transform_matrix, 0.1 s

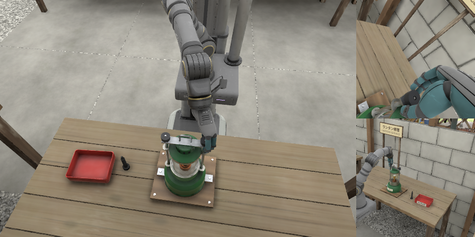R 547 59 289, -1 -2 -100, 94 35 -2, 32, tips 12 17 105, 18 62 106, 3 62 106. Base. Camera 907 44 868, -59 -11 -80, -15 99 -2
matrix: -0.349 0.937 -0.010 0.547 0.937 0.349 -0.016 0.059 -0.012 -0.016 -1.000 0.289; gripper: 0.032; thumb: 0.012 0.017 0.105; index: 0.018 0.062 0.106; middle: 0.003 0.062 0.106
base: 0.000 0.000 0.000

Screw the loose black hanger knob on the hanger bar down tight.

matrix: -0.814 0.581 -0.004 0.548 0.581 0.814 -0.003 0.057 0.002 -0.005 -1.000 0.292; index: 0.018 0.061 0.106
